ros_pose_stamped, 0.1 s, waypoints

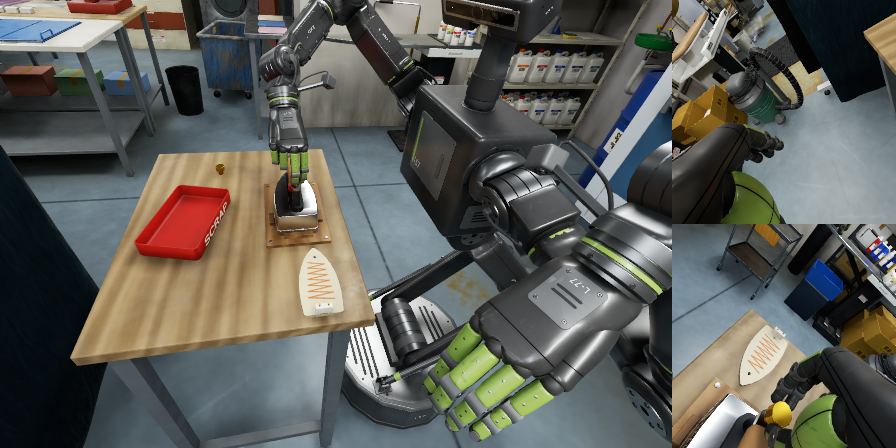R 397 -22 1014, 0 0 -100, -6 100 0, 19, tips 15 30 124, 23 63 125, 6 63 125, -9 40 60, -21 39 54. L 270 480 1099, 1 0 -100, -97 -26 -1, 96, tips 15 12 123, 21 -106 124, 4 -106 125, -13 -107 122, -28 -104 102. Base. Camera 462 596 1406, -20 -73 -65, -98 20 6
right_pose: {position: {x: 0.3966, y: -0.0218, z: 1.0142}, orientation: {x: -0.029, y: 1.000, z: -0.001, w: 0.001}}
right_gripper: {position: 0.0185}
right_thumb: {thumb_x: 0.0153, thumb_y: 0.0296, thumb_z: 0.1240}
right_index: {index_x: 0.0233, index_y: 0.0628, index_z: 0.1250}
right_middle: {middle_x: 0.0056, middle_y: 0.0634, middle_z: 0.1247}
right_ring: {ring_x: -0.0094, ring_y: 0.0396, ring_z: 0.0598}
right_little: {little_x: -0.0210, little_y: 0.0394, little_z: 0.0539}
left_pose: {position: {x: 0.2695, y: 0.4795, z: 1.0989}, orientation: {x: -0.793, y: 0.609, z: -0.004, w: 0.003}}
left_gripper: {position: 0.0960}
left_thumb: {thumb_x: 0.0150, thumb_y: 0.0120, thumb_z: 0.1231}
left_index: {index_x: 0.0211, index_y: -0.1057, index_z: 0.1242}
left_middle: {middle_x: 0.0040, middle_y: -0.1062, middle_z: 0.1253}
left_ring: {ring_x: -0.0126, ring_y: -0.1069, ring_z: 0.1215}
left_little: {little_x: -0.0282, little_y: -0.1044, little_z: 0.1022}
base: {forward: 0.0000, left: 0.0000, turn_left: 0.000}

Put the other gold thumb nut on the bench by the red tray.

right_pose: {position: {x: 0.3970, y: -0.0218, z: 1.0142}, orientation: {x: -0.227, y: 0.974, z: -0.001, w: 0.001}}
right_gripper: {position: 0.0036}
right_thumb: {thumb_x: 0.0163, thumb_y: 0.0456, thumb_z: 0.1190}
right_index: {index_x: 0.0225, index_y: 0.0574, index_z: 0.1227}
right_middle: {middle_x: 0.0063, middle_y: 0.0575, middle_z: 0.1226}
right_ring: {ring_x: -0.0094, ring_y: 0.0397, ring_z: 0.0574}
right_little: {little_x: -0.0210, little_y: 0.0404, little_z: 0.0525}
left_pose: {position: {x: 0.2702, y: 0.4791, z: 1.0989}, orientation: {x: -0.793, y: 0.610, z: -0.003, w: 0.004}}
base: {forward: 0.0002, left: -0.0003, turn_left: 0.001}
